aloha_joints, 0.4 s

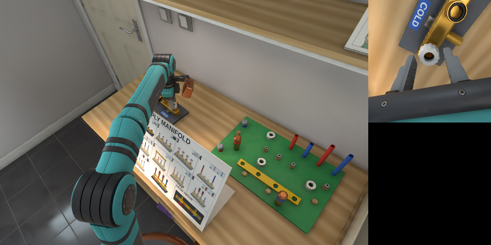R joints -40 13 87 0 81 85, 616 466 89, 0 0 -100, 71 71 0, 44. Base. Camera 269 -177 833, 32 54 -78, 76 -64 -13
[-0.700, 0.218, 1.515, -0.004, 1.405, 1.487, 0.40, 0.000, 0.000, 0.000]

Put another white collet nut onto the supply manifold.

[-0.634, 0.199, 1.501, -0.003, 1.436, 1.277, 0.40, 0.000, 0.000, 0.000]
